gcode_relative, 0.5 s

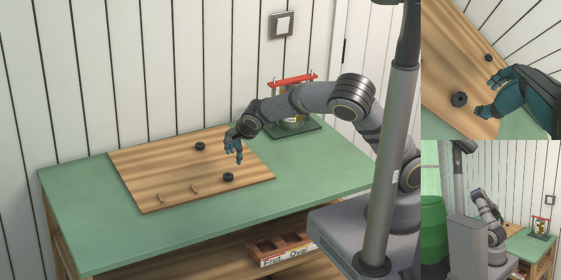R 451 259 83, 0 0 -100, 100 -2 0, 46, tips 13 10 104, 18 68 105, 4 68 106. Base. Camera -918 964 1096, 77 -36 -53, -42 -91 -1

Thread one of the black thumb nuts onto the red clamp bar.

G91 G1 X-6.3 Y13.8 Z-11.8 A0.0 B0.0 C0.0 S45.7
